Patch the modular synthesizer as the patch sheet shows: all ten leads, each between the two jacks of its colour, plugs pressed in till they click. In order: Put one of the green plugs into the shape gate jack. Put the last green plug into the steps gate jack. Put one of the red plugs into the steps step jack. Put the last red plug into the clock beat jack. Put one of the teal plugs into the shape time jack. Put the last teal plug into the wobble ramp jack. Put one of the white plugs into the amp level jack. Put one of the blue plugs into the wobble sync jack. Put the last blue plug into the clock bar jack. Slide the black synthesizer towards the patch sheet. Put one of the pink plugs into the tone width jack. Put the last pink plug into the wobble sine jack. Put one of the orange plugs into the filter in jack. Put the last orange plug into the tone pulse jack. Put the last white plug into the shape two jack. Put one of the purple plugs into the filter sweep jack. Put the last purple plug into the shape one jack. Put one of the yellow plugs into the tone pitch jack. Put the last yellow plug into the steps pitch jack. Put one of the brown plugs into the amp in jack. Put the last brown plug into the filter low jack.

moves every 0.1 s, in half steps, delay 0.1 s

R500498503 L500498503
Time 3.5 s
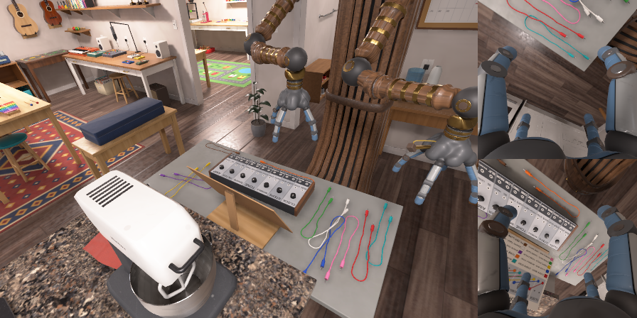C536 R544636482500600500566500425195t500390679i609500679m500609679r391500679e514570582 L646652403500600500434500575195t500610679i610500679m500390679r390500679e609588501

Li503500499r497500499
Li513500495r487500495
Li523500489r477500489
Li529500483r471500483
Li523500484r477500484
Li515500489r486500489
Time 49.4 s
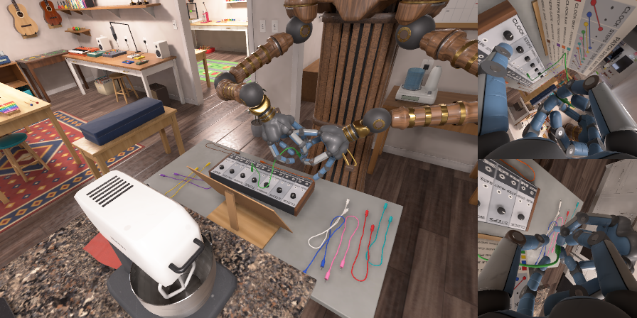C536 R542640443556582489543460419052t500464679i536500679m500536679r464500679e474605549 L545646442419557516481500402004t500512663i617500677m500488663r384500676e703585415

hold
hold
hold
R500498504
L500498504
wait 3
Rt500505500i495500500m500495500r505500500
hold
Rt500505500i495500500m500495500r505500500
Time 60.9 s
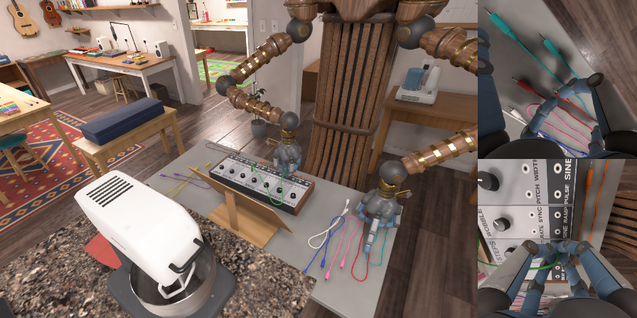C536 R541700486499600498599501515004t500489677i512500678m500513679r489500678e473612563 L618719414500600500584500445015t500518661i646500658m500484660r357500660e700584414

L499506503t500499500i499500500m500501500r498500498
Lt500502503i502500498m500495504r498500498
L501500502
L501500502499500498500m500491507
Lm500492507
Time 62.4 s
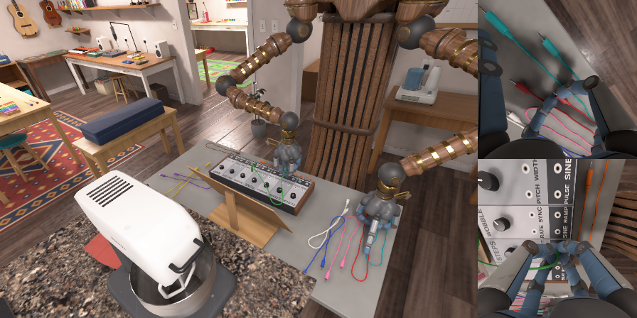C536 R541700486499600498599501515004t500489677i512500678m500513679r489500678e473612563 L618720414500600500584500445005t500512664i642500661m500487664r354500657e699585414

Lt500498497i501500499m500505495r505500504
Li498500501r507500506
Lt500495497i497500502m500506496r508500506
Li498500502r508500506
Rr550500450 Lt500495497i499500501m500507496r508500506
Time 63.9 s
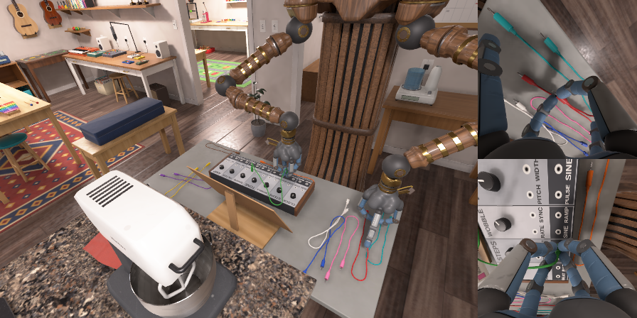C536 R541700485499600498599501515012t500485677i516500679m500517679r485500679e473612563 L617710414494600498581504441004t500511663i633500667m500487663r367500668e705577414

R502476504t500484502i516500500m500515500r483500500 L496462504493518521500i499500501m500516488
R500448504t500482502i518500501m500517501r481500501 L493464504493518521500
R501416502t500489501i512500501 L490464503491516522500t500489491m500517486r501500501
R504396489502506495500t500494500 L488464504491516522500
R508390476505514487500e489464478 L489464505490516521500t500488490i498500501m500519485r502500501
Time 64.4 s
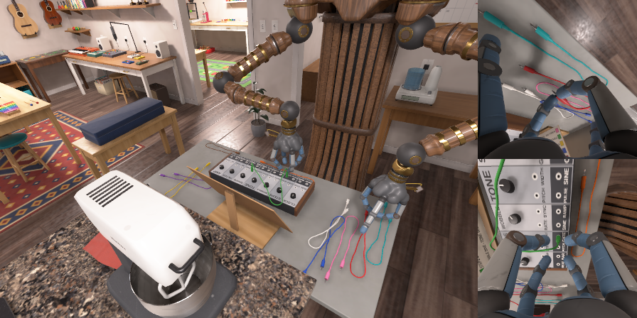C536 R541682484500600498599500513050t500465679i535500679m500535679r465500679e470606562 L614700414474596493568514428004t500511663i632500668m500488663r367500668e719573420

R518396455506520481500e500472460 L488466504490516521500
R527408433508524480500 L486466503488516521500t500487489i498500501m500520483
R534422416510524479500 L487468504488516521500r501500501
R537432408509522478500 L488468504487516520500t500486488i498500501m500521482r502500501
R539440403509522478500e534488416 L487466504486516521500
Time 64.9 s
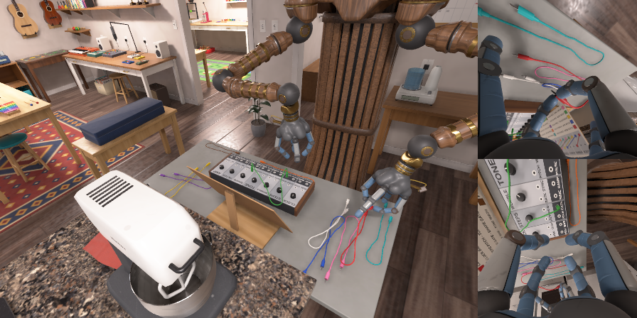C536 R549658465519598504598482492052t500464679i535500679m500536679r464500679e474601546 L610691414455588489553517417004t500511663i630500670m500488663r370500670e730571426

R539444403510524479500e538484414 L485466505486514521500i498500501m500522481r502500501
R541448402511524481500e544484413 L485466505486514521500t500485487m500523480r501500501
R541452399513524480500e549484415 L484466504486514521500
R541454399513522480500e555482417 L485468505483514520500t500484486i498500501m500524478r502500501
R543456398513522480500e560480419 L483468506483512520500
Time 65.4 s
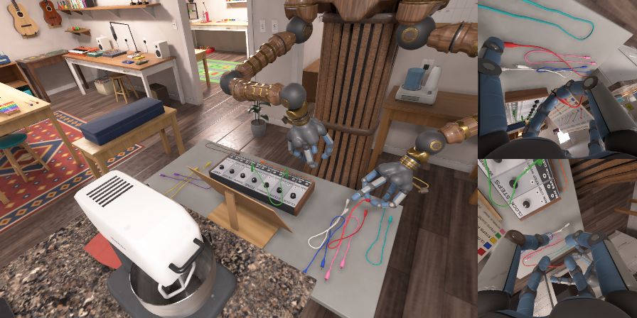C536 R561644437538592510589467468052t500464679i535500679m500536679r464500679e486595522 L605681414437576485537512408004t500511663i628500671m500488663r372500671e739575434

R546458399513522482500e568478417 L485466505483512520500t500483485m500526477r502500501
R546462399513522482500e574474419 L484468504483512520500i498500501m500526476r501500501
R548476412513520485500 L486470503483510520500
R549494429511518486500 L487472504484510517500t500482484i498500502m500527475r502500501
R540512460505512491500 L489478505488508512500t500482483m499528474
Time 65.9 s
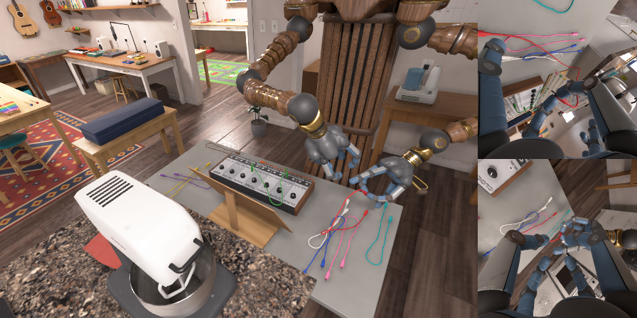C536 R575636411555583515575460447052t500464679i535500679m500536679r464500679e506589501 L601673415423561481526502403003t500511663i625500672m500488663r374500672e747582443

R527524491 L491484504493504508500
R524536508 L496492504496502504500t500481482i497500501m500529472r502500501
R534548514e513526500
R546564515500500500500e520530499 Lt500480481m500530470r502500501
R553574516e526538498 L501498502i499500501m499531470r502500501
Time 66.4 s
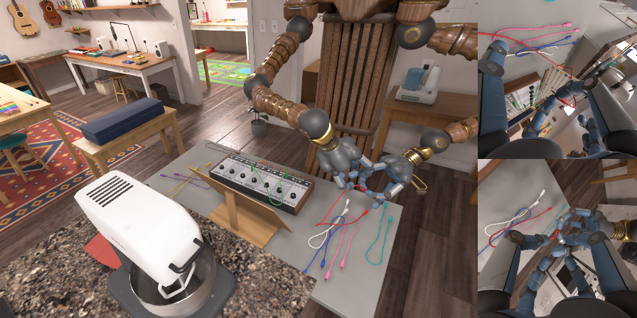C536 R585648411556582514573459445052t500464679i535500679m500536679r464500679e510596500 L599671415421558481523500403003t500511663i622500674m500488663r377500674e748584445

R551574517e527540500
R546564515 Lt500479480i498500501m500532468r502500501
R533548513
R523532511 Lt500478479i498500501m500533467r502500501
R510516506 Lt500478478i498500501m500533465r502500501
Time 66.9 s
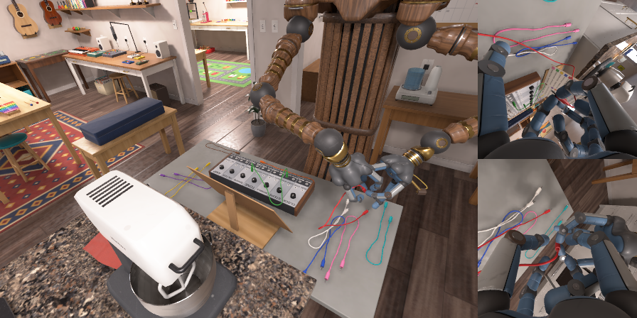C536 R596664414556582514573459445052t500464679i535500679m500536679r464500679e515605501 L600671415421558481523500403003t500511663i620500675m500488663r379500675e748584445

hold
Lt500477477i498500501m499534464r503500501
hold
L499498503t500476476i498500501m500535462
hold
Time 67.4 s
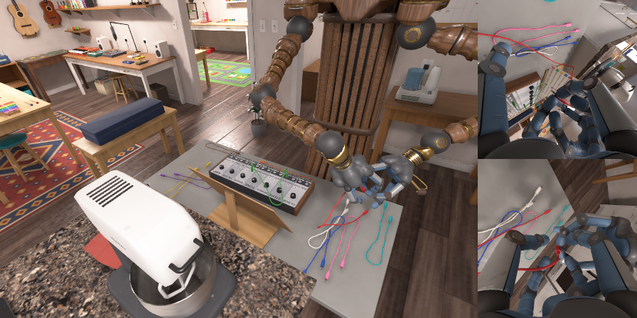C536 R596665414556582514573459445052t500464679i535500679m500536679r464500679e516605501 L600671415421558481523500403003t500510663i618500676m500488663r383500676e748584445

Ri499500500m500499500r501500500 Li498500501r501500501
Rt500505500i495500500m500494500r506500500
hold
Ri495500500m500494500r506500500
Rt500505500i494500500m500494500r506500500
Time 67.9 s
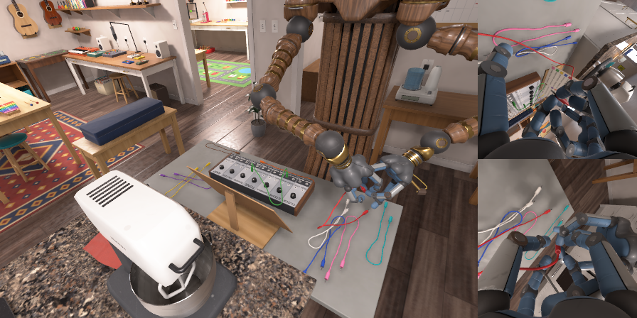C536 R596665414556582514573459445042t500469679i531500679m500530679r469500679e516605501 L599671415421558481523500403003t500510663i616500677m500488663r384500677e748584445

Ri495500500m500494500r506500500
Rt500505500i494500499m500494499r506500499
Rt500505500i494500499m500493499r506500499
Rt500505500i495500500m500494499r506500500
Rt500505500i496500500m500495500
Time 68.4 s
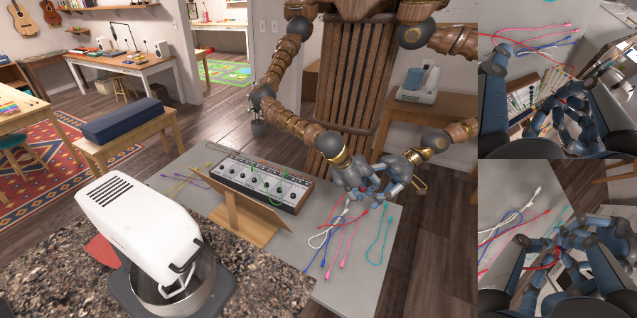C536 R596665414556582514573459445027t500476679i523500679m500523679r478500679e516605501 L599671415421558481523500403003t500510663i616500677m500488663r384500677e748584445

Rt500505500i496500500m500495500r505500500
Rt500505500i495500500m500495500r506500500
Rt500505500i495500500m500494500r506500500
Rt500505500i495500500m500494500r506500500
Rt500505500i495500500m500494500r506500500
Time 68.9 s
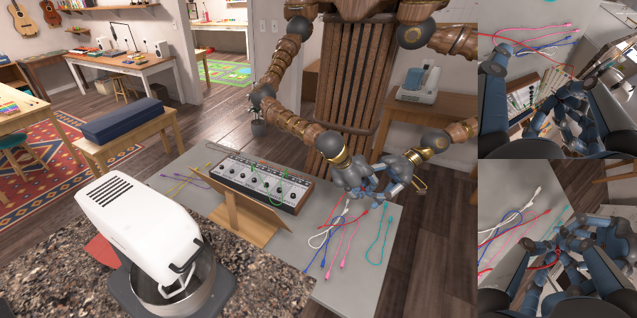C536 R596665414556582514573459445013t500484679i517500679m500516680r485500679e516605501 L600671415421558481523500403003t500510663i616500677m500488663r384500677e748584445

Rt500505500i495500500m500493499r506500499
Rt500505500i499500500m500498499
Rt500509494i485500491m500484490r515500490
Rt500523483i465500474m500464473r535500473
Rt500534471i451500454m500449452r550499452
Rt500536469i449500450m500448449r551500449
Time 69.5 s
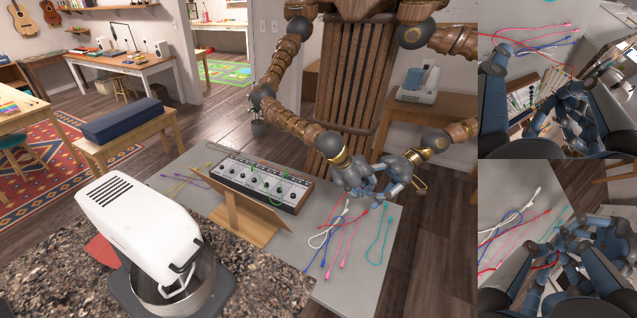C536 R596665414556582514573459445005t500488678i514500679m500513679r489500679e516605501 L599671415421558481523500403003t500510663i616500677m500488663r384500677e748584445

Rt500535471i450500452
Rm500449450r549499451
Ri450500452
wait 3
Lt500479480i500500499m500533467r500500499
Lt500507504i493500502m500496497r507500502
Lt500513507i494500502m500482510
Lt500517508m500480511r505500502
